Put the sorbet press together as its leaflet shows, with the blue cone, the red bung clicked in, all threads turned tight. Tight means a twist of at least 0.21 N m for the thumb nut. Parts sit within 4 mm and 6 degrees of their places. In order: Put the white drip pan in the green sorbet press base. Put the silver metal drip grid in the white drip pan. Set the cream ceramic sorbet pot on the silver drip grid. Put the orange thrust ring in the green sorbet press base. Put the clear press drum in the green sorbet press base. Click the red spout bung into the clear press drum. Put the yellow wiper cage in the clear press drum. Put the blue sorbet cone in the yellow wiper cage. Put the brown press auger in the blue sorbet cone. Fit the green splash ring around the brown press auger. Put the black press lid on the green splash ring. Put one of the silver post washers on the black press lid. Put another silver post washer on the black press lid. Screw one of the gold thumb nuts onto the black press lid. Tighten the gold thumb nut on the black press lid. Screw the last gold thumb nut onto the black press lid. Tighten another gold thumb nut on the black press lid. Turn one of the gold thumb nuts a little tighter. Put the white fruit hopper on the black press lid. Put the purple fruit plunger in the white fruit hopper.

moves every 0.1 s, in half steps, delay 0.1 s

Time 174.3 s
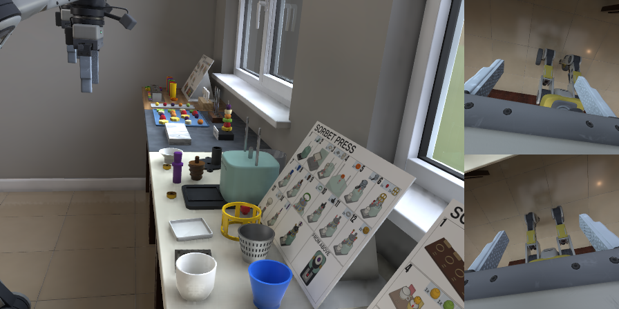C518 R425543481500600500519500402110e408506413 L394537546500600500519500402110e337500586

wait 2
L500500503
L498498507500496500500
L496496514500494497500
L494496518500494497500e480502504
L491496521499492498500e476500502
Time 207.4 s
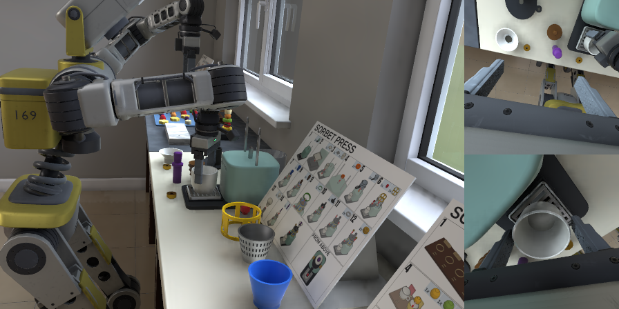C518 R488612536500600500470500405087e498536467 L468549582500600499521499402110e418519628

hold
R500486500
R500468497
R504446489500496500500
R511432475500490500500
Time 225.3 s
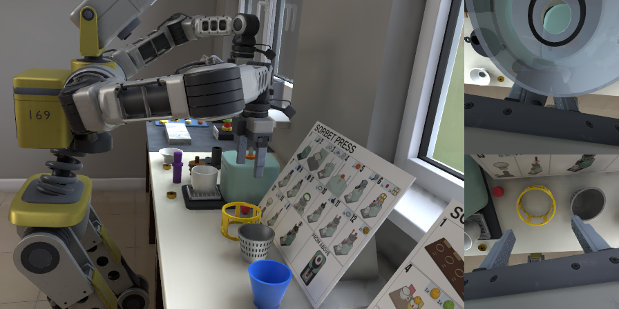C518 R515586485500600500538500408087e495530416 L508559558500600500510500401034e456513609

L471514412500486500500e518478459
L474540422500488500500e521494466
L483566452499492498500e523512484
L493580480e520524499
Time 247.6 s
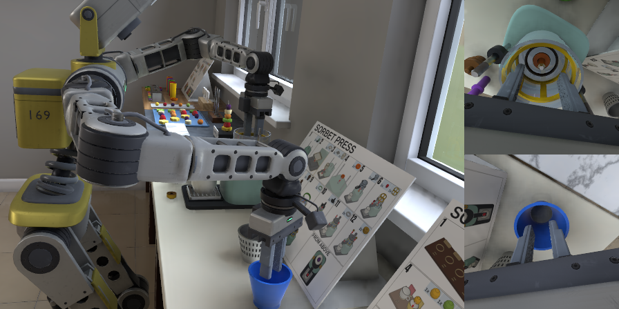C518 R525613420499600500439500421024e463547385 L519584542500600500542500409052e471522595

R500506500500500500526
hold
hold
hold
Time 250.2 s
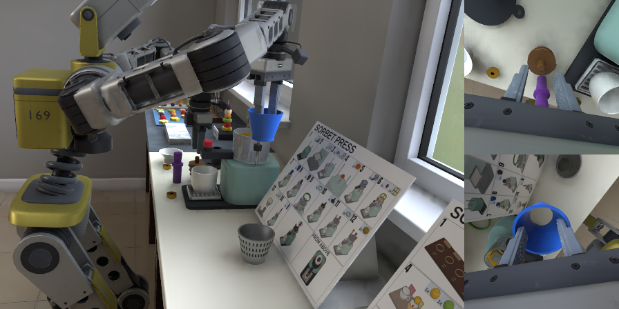C518 R522553491500600500439499421046e496519425 L479604573500600500538500408040e437534630

R495488603e513476591
R495496603
R494500602
R495500603
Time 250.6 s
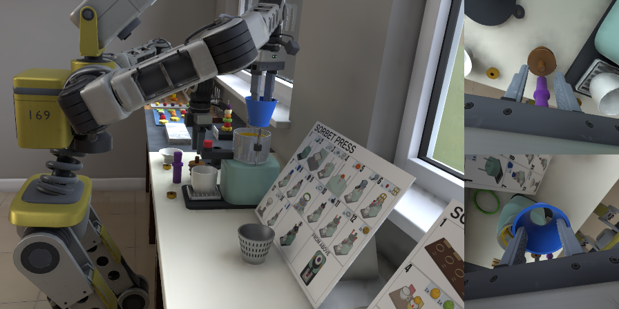C518 R521551514499600500439499421046e499514446 L479605573500600500538500408040e437534630

R495500603
R494506599
R497528583
R497548562
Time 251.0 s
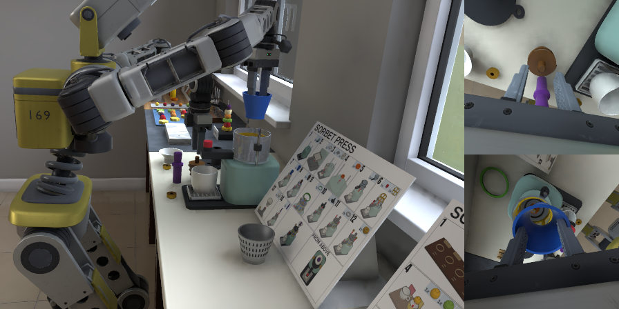C518 R520552537499600500439499421046e498514468 L479605573500600500538500408040e437534630

R499548533
R501538510
R502520499
hold
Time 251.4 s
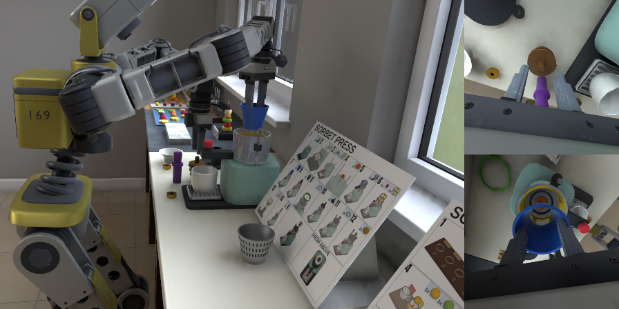C518 R519561543500600500439500421046e498519476 L479605573500600500538500408040e437534630

hold
hold
R500512500
R500528500
R500540500
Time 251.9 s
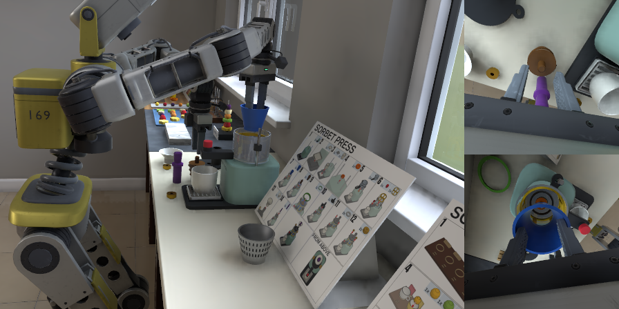C518 R519562543500600500439500421046e499520475 L479605573500600500538500408040e437534630

R500544500
R499546498
R499546498
R502544499e506512498
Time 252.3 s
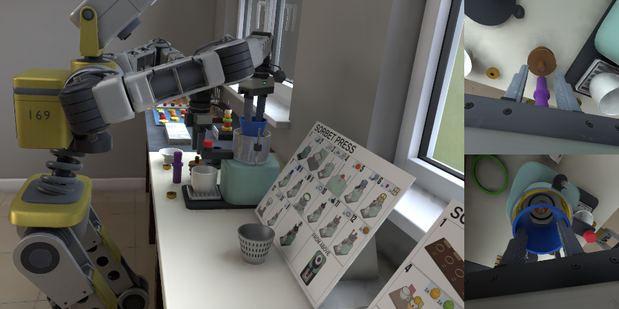C518 R519572543500600500439500421046e501524474 L479605573500600500538500408040e437534630

R500542500
R500532500
R500522500
R500510500
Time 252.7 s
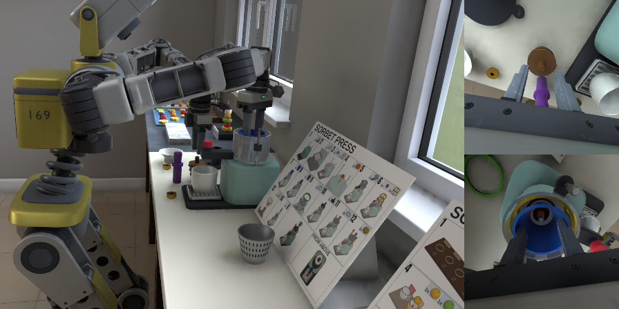C518 R519581543500600500439500421046e502527473 L479605573500600500538500408040e437534630

hold
hold
R500500500499500498490
R500500500499500498490
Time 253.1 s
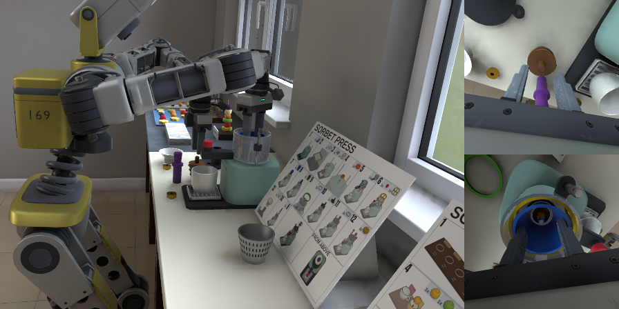C518 R519582543500600500439500421046e502528473 L479605573500600500538500408040e437534630

R500500500500500500494
hold
hold
hold
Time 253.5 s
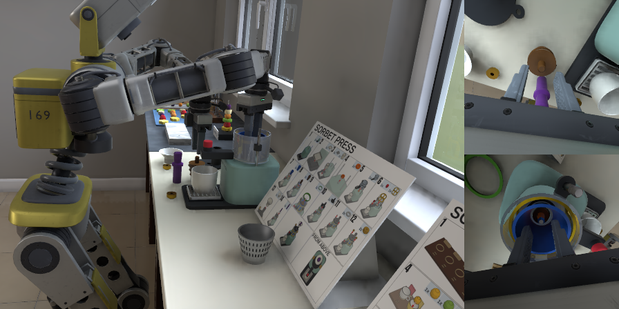C518 R519582543500600500439500421031e502528473 L479605573500600500538500408040e437534630

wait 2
L500516500
L500534500
L500540500
L500536500
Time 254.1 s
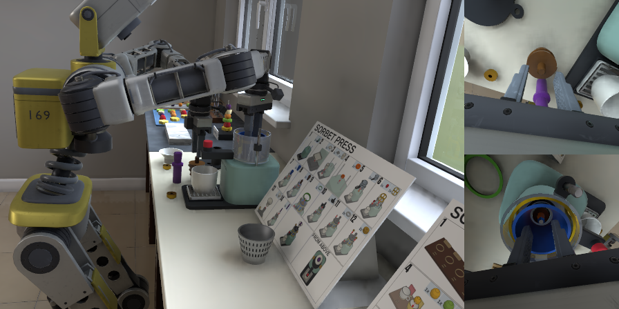C518 R519582543500600500439500421031e502528473 L479608573500600500538500408040e438536630

L500522500
hold
L501500502500502500500
L500500500500502500467
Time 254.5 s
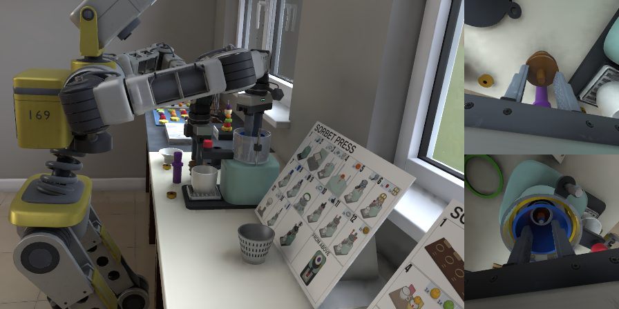C518 R519582543500600500439500421031e502528473 L479613573500600500538500408040e439538630

L500500500
hold
hold
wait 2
R500484500
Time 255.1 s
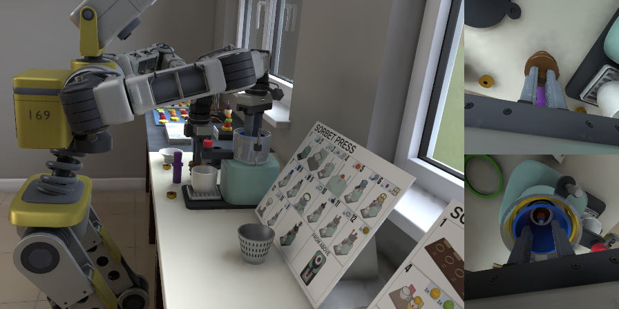C518 R519582543500600500439500421031e502528473 L479613573500600500537500407013e439538630

R499464498500498500500 L500496500
R494442487500494500500 L500482500
R491430471500488500516 L503464497
R486456446500476500500 L512436490
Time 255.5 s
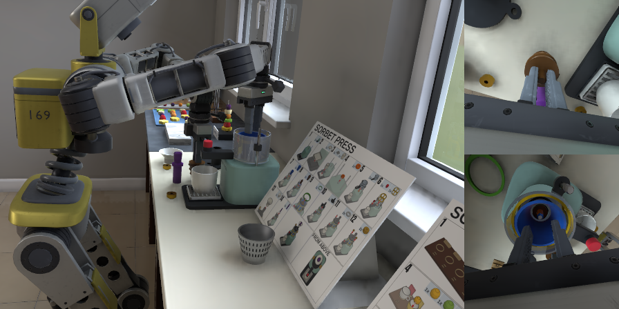C518 R519575542500600500440500420031e501524472 L479612574500600500537500407013e438537630

R478494427500466500500 L526412481500502500500e514458486
R476516418500464500500 L532404476e522448476
R476524418498464501500 L532402473500502500500
R474526420498464501500 L533400475500504500500
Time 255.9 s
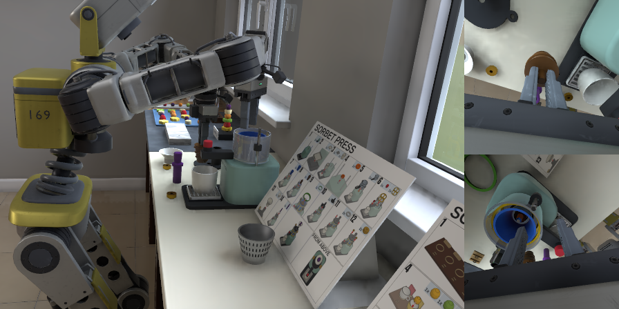C518 R515571527501600500460501408047e503522456 L484594570500600500537500407013e441529627

R474528420500464503500 L535400473
R476528418500464503500 L538404471500502500500
R476528418498464501500 L540406469500504500500e531454459
R476528418498464501500 L546410464500504500500e534452450
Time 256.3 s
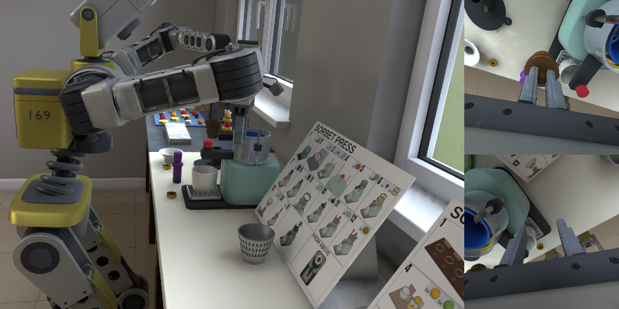C518 R509576509500600500487500401047e503526437 L492572564500600500534500406013e446520620

R476526418498464501500 L555418459500504500500e541458443
R477526420500464500500 L565442450500506500500
R477526426500464500500 L575470443500506497500
R481520440498472501500 L579502442502506499500
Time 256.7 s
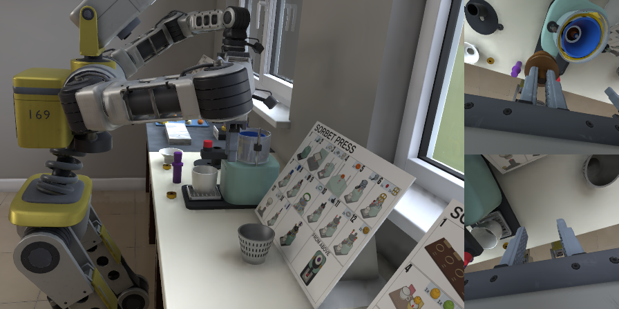C518 R504582491500600500515500401047e497532419 L504555554499600499531500405013e456511607

R488512461498482501500e478506464 L574524445500506500500
R495506481 L550534463499504498500
L527530482
L510516497
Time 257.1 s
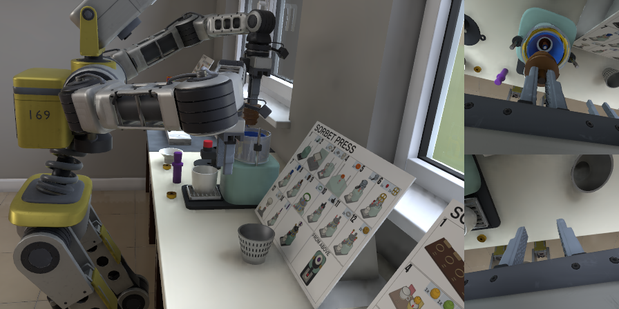C518 R501586482500600500530500405047e492534410 L518558543499600500527500404013e467513593

L503506500
hold
hold
L500514500
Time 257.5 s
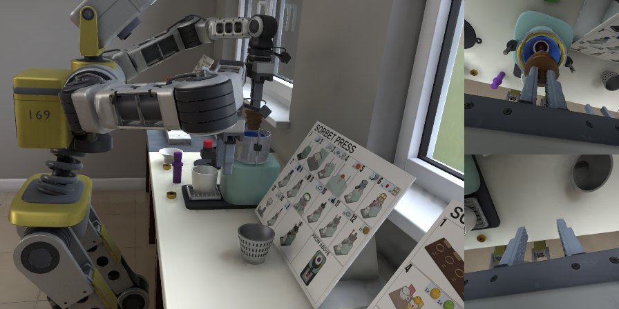C518 R501586482500600500529500404047e492534410 L520560542500600499527499404013e468514593

L500530500
L498542501e502510506
L497548500
L499546498502500499500
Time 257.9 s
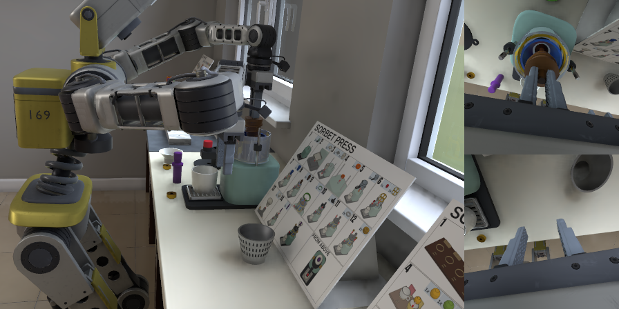C518 R501586482500600500529500404047e492534410 L519567542500600500527500404013e469515594

L500540500
L500530500
L500522500
L500512500
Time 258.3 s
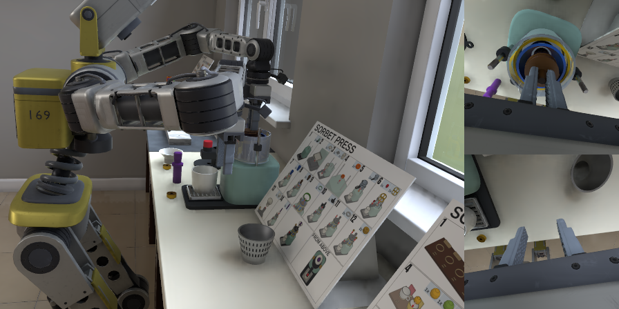C518 R501585482500600500529500404047e492534410 L519576542500600500527500404013e470519595

hold
hold
L500506500
L500514500
L500518500
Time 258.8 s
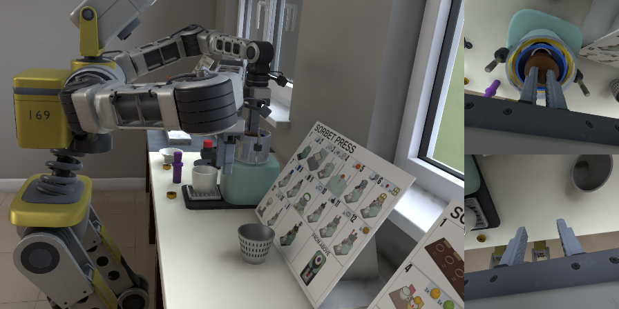C518 R501586482500600500529500404047e492534410 L519577542500600500527500404013e470520595

L500516500
hold
L500502500
hold
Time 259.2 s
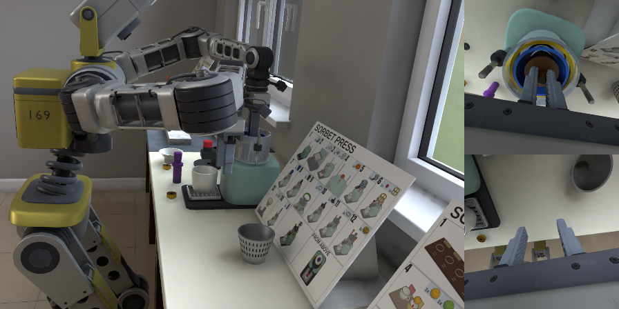C518 R501585482500600500529500404047e492534410 L519580542500600500527500404013e471521596

hold
L500502500500500500513
hold
hold
hold
